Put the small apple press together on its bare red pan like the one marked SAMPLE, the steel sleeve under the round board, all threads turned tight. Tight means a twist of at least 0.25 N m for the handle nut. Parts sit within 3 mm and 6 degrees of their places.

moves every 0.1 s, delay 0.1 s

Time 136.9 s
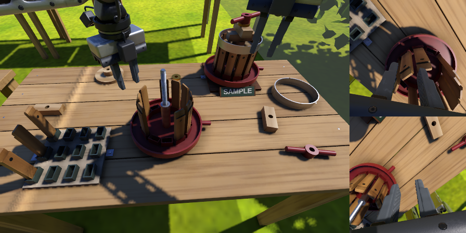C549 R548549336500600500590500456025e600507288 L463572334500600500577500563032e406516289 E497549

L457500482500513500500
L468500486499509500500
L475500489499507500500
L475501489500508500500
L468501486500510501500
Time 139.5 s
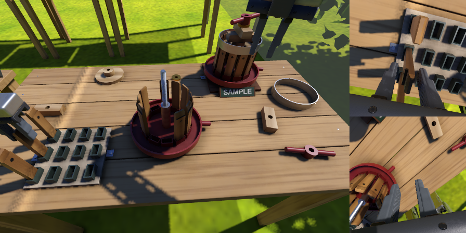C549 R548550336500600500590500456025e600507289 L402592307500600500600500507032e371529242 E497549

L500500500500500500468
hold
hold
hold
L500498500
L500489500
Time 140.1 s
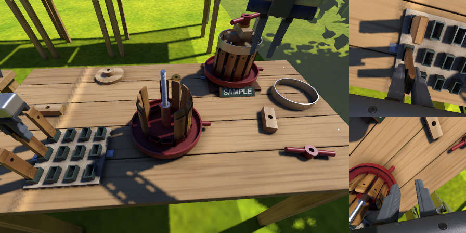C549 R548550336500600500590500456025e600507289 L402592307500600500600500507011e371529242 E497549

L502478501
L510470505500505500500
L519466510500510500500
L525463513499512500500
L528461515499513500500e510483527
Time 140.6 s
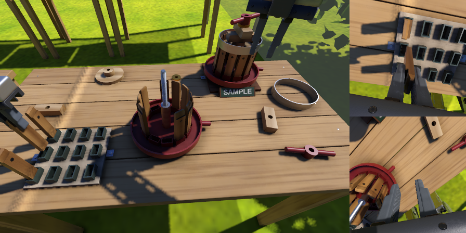C549 R548550336500600500590500456025e600507289 L409576310500600500600500495011e373526248 E497549

L529459516500514500500e513480528
L529460516500515500500e515480528
L531464520500516500500
L533469525500516500500
L535477529500515500500
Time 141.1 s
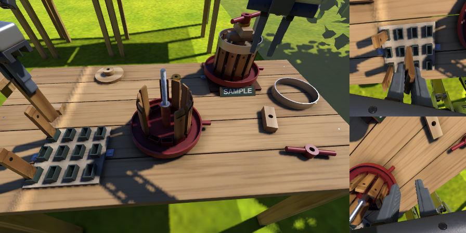C549 R548549336500600500590500456025e600507289 L424557319500600500595500470011e382515265 E497549

L533485531500514500500
L526493526501511499500
L518498520501507499500
L516500518501506500500
L520500520500508500500
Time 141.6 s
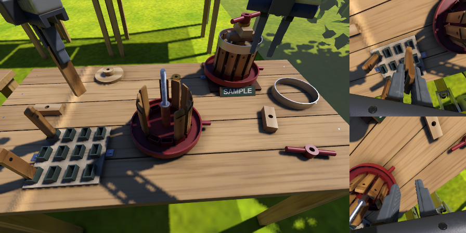C549 R548549336500600500590500456025e600507289 L439551334500600500587500450011e395511279 E497549

L531500524500511500500
L540500526500514500500
L546500522501515500500
L549500516501515500500
L551500511501514500500
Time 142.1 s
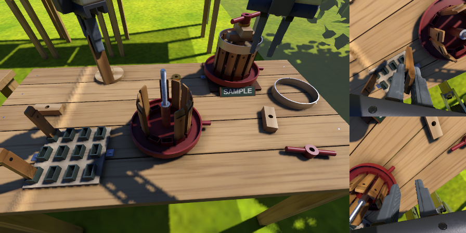C549 R548549336500600500590500456025e600507289 L460551346500600500571500430011e414510292 E497549

L551500507500514500500
L546500505500512500500
L537500504500510500500
L521500502501506499500
L507500500
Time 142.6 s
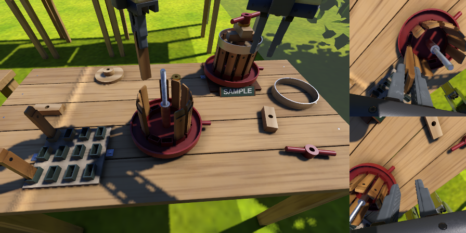C549 R548549336500600500590500456025e600507288 L481551349500600500556500417011e432510297 E497549

hold
hold
L500514500e498503501
L500528501
L499540501
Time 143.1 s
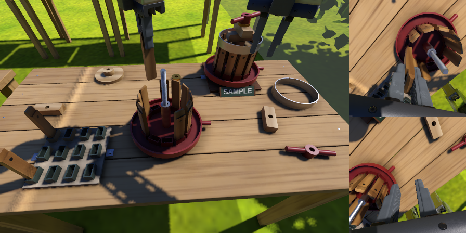C549 R548549336500600500590500456025e600507289 L482557349500600500556500417011e431512298 E497549

L499545500
L499546500
L500542500
L500532500
L500522500
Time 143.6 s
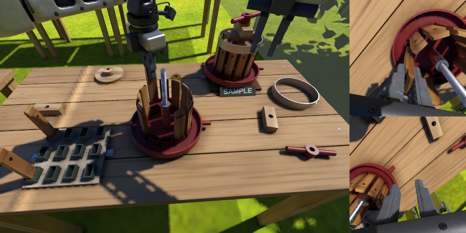C549 R548549336500600500590500456025e600507288 L481579349500600500556500417011e429523299 E497549

L500516500
L500513500
L500513500
L500512500
L500507500
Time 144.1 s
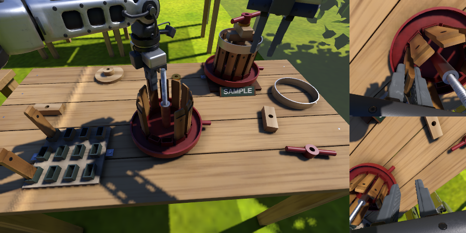C549 R548549336500600500590500456025e600507289 L481587349500600500556500417011e429526300 E497549

hold
hold
L500500500500500500514
hold
hold
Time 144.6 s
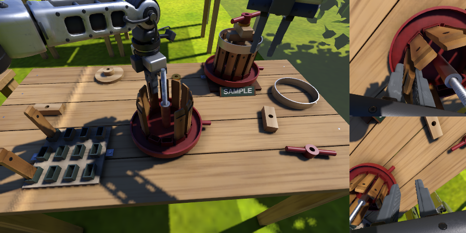C549 R548549336500600500590500456025e600507289 L481587349500600500556500417025e429527300 E497549

hold
L500492500
L500477500
L494468498500498500500
L484470495500494500500
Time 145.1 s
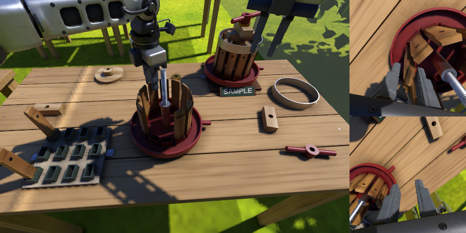C549 R548549336500600500590500456025e600507289 L479578348500600501558500418025e427523299 E497549

L471475491499489500500
L461478488499485500500
L456481486500482500500
L456485486500482500500
L460489488499484500507
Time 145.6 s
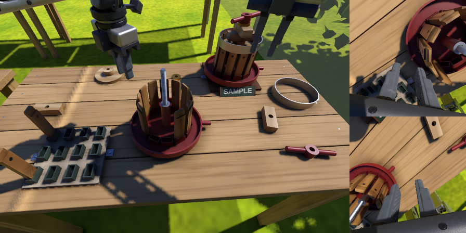C549 R548549336500600500590500456025e600507289 L461568342501600501577500437025e409517291 E497549

L465494489499487501500e474494483
L472497491500490501500
L479499493500493500500
L476500493500492500500
L466500490499488500500
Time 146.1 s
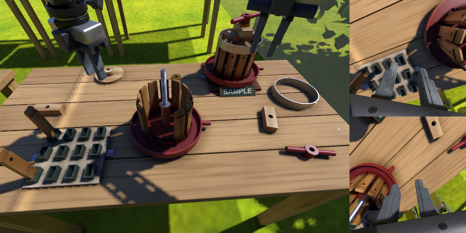C549 R548549336500600500590500456025e600507288 L443566337500600500589500455032e397516283 E497549

L464500489500487500500
L472500491500490500500
L478501493500492500500
L475502493499491500500
L469505490499489501500
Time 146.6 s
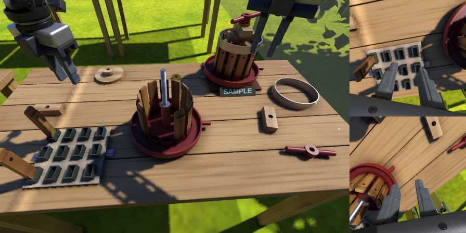C549 R548549336500600500590500456025e600507289 L428567332501600500596499473032e387518273 E497549

L463510488500486501500
L459515487500483500500
L457519487500482500500
L458520487500484500500
L464518489500488500500
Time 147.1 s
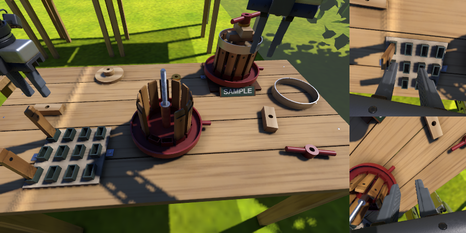C549 R548549336500600500590500456025e600507289 L406576325500600500600500502032e378523260 E497549

L474513492500493500500e492502483
L488506496e497499493
hold
hold
hold
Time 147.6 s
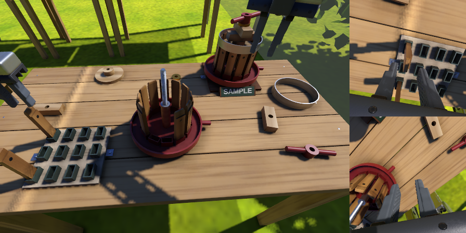C549 R548549336500600500590500456025e600507289 L401578323500600500600500506032e376524255 E497549

hold
L500512500
L500525500500499500500
L500530500
L500527500
L500518500
